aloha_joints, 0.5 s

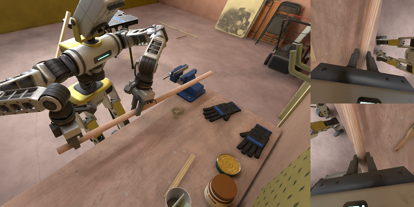R joints 142 79 -123 110 -75 104 -43, 355 -389 165, 1 0 -100, 96 -28 1, 24. L joints 113 -6 -100 64 -54 78 -40, 430 -139 167, -8 -24 -97, -96 29 1, 24. Torso joints 375. Camera 766 -557 708, -37 63 -68, 83 55 6
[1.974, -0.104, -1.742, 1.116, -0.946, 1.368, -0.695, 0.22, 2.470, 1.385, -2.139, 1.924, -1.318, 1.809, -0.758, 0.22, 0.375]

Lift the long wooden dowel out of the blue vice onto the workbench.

[1.787, -0.364, -1.812, 0.819, -1.025, 1.297, -0.780, 0.00, 2.311, 1.545, -2.193, 1.849, -1.529, 1.678, -0.955, 0.00, 0.375]
